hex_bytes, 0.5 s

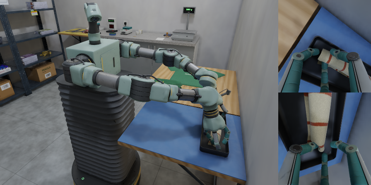R 358 600 617, 32 93 -19, 58 -34 -74, 35, tips 0 -25 146, 22 13 146, -22 13 146. L 435 602 832, 36 93 -6, 60 -28 -75, 34, tips 0 25 147, 22 -12 147, -21 -12 146. Base. Camera 628, 0 48 88, 100 0 0

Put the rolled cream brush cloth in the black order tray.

7B77D35E185A7D27FB9E48007B07F385D82E8007AC82B7FF7F87B15E98597D0809A2580085D8008597D17FF7BA7DE7FB800800800
